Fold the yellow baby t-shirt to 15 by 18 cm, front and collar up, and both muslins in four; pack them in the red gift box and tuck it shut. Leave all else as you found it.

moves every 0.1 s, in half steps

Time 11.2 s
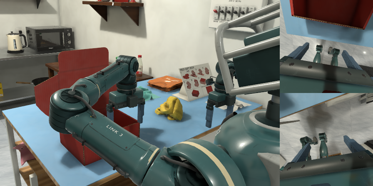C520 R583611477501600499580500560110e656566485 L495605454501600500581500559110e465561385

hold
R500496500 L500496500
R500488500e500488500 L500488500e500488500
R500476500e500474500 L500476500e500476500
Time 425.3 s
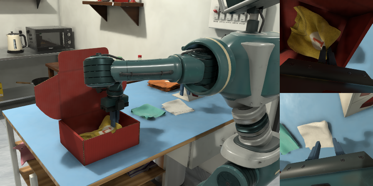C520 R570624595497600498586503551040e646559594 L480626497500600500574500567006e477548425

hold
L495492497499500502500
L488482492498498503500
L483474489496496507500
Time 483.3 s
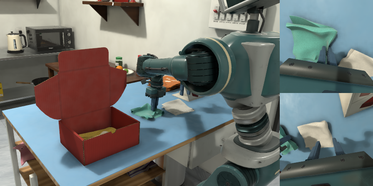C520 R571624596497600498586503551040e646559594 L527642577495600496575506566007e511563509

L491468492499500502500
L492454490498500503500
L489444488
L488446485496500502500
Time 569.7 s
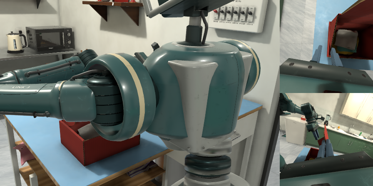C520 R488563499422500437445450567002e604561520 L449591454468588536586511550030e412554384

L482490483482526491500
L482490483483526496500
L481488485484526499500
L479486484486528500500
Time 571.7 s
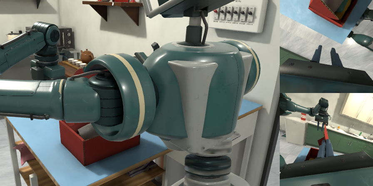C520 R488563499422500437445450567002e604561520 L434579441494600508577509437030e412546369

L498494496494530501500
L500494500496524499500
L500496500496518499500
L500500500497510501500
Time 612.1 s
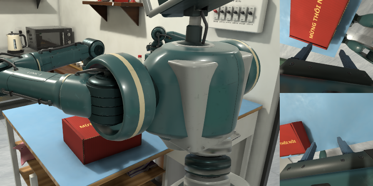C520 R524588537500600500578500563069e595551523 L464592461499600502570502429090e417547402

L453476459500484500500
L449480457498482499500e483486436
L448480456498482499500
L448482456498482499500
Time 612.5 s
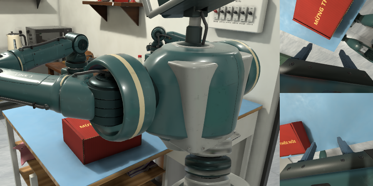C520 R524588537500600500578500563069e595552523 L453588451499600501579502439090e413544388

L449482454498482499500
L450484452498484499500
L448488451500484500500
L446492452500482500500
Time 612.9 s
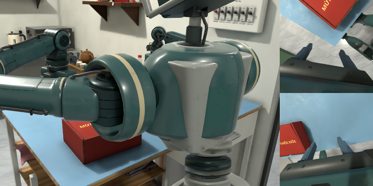C520 R524588537500600500578500563069e595551523 L441584441500600501586501450090e411544373

L446494452498482499500
L456496458498486499500
L469498470499490502500
L484500487
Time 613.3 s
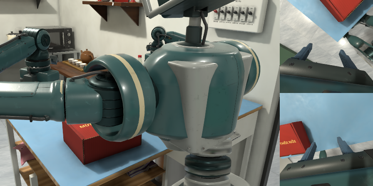C520 R524588537500600500578500563069e595551523 L431583432500600501591500460090e413545361

L495500497500498500500
hold
hold
hold
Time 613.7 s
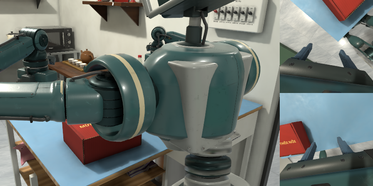C520 R524588537500600500578500563069e595551523 L431583431500600501592500460090e413545360

hold
hold
hold
hold
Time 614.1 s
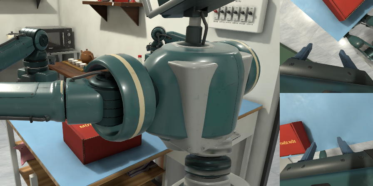C520 R524588537500600500578500563069e595551523 L431583431500600500592500460090e413545360

hold
hold
hold
hold
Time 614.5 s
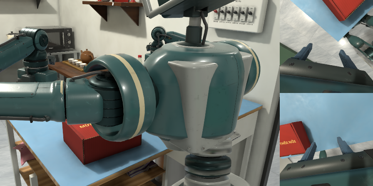C520 R524588537500600500578500563069e595551523 L431583431500600500592500460090e413545360

done
